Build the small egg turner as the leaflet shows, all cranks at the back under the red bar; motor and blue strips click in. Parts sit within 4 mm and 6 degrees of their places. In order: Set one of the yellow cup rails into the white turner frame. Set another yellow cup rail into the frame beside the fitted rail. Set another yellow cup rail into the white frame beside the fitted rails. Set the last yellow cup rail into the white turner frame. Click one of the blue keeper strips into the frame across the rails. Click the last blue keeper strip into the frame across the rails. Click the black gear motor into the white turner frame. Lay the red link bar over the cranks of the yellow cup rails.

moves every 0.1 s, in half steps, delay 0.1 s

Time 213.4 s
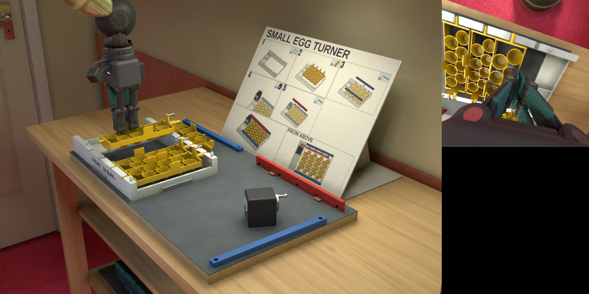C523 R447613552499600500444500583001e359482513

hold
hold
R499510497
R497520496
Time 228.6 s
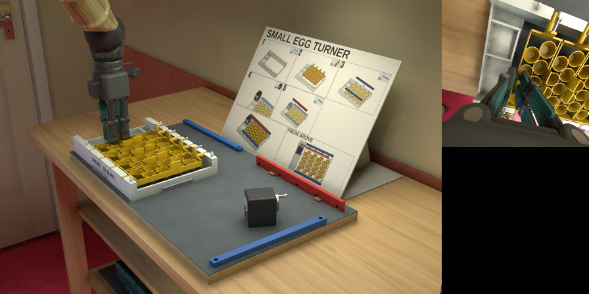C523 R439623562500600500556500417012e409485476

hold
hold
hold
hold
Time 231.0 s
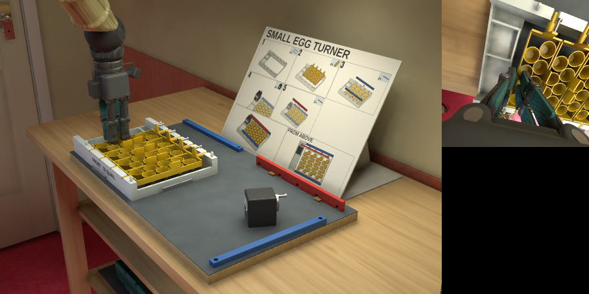C523 R439623562500600500556500417012e409485476

hold
hold
hold
hold
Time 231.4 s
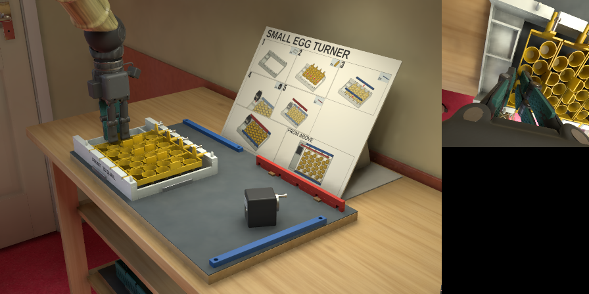C523 R439623562500600500556500417012e409485476

hold
hold
hold
hold
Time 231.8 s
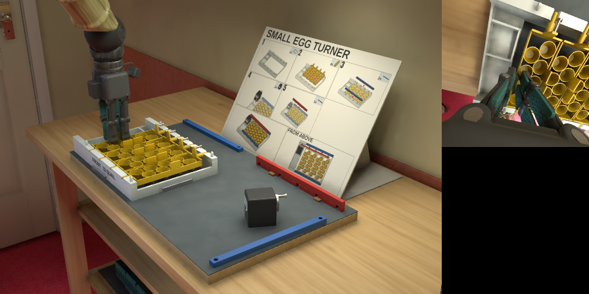C523 R439623562500600500556500417012e409485476

hold
hold
hold
hold
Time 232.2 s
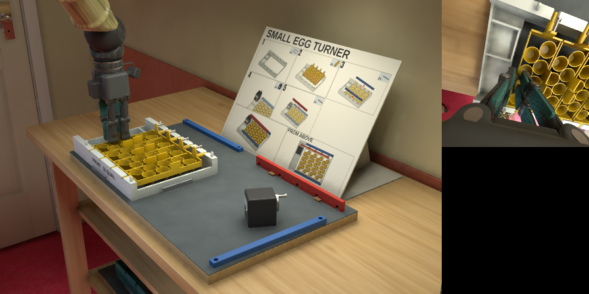C523 R439623562500600500556500417012e409485476

R498494499
R498486499
R500468500
R501448503500502500526
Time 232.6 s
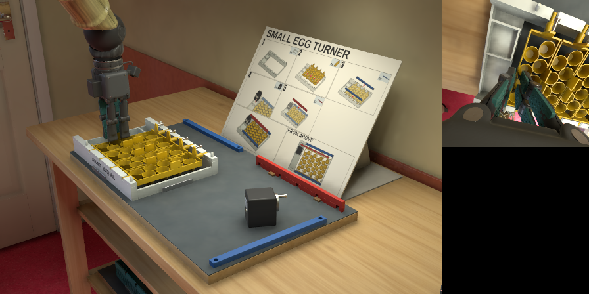C523 R439622561500600500556500417012e409485475

R510434507501510498500
R521430516502520496500
R544440532506540489500e450476526
R564458545508560480500e430480565
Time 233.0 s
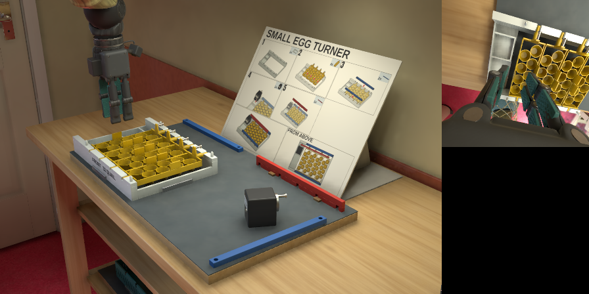C523 R441608563502600501549500413038e405480471

R575474555506572471500
R583486557504576466500
R586494556499578463500
R583496553494576463500
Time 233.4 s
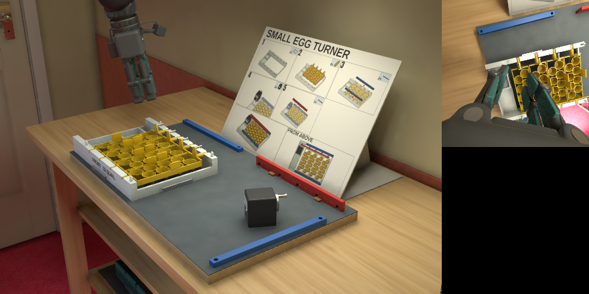C523 R458602574521598500501499400038e389479491

R580494554490574463500
R578492554485574465500e488608627
R572494552483572468500e534622599
R569498541480564474500e546632585
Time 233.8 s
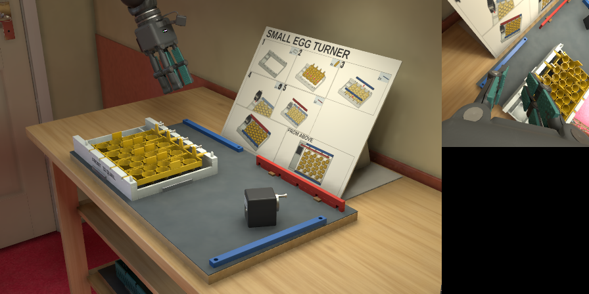C523 R475600585537589475446499416038e379496520

R551498531482548479500
R525498522489528487500
R507498508495514493500
R503498499
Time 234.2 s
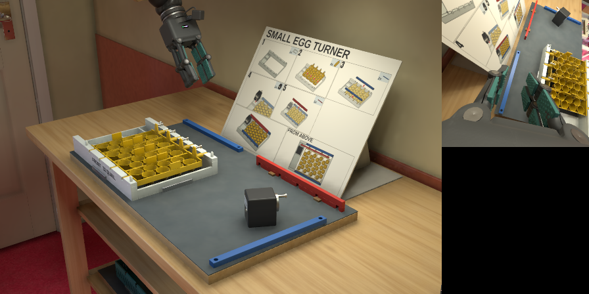C523 R486600593535580451419499441038e388520534

hold
hold
hold
hold
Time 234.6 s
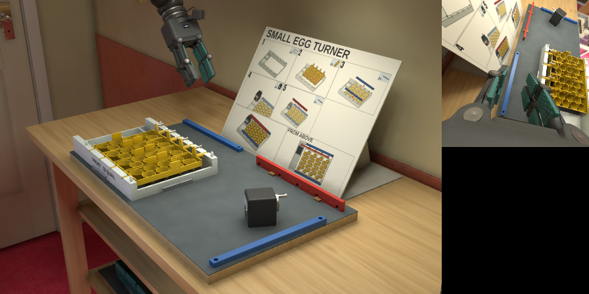C523 R486600593535579450418500442038e388522535

hold
hold
hold
R500500500
